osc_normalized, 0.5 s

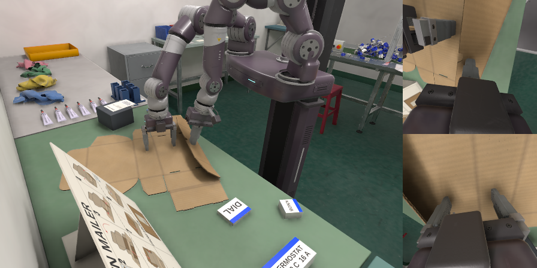R 502 32 15, 0 0 -100, 100 -5 0, 93. L 393 98 46, 27 -2 -96, -96 7 -27, 0. Base. Camera 679 837 545, -34 -79 -51, -92 38 2

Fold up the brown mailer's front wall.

[0.003, 0.000, -0.002, 0.000, 0.000, 0.000, -1.00, -0.355, 0.348, 0.172, -0.039, 0.178, 0.382, 1.00, 0.001, 0.000, 0.000]
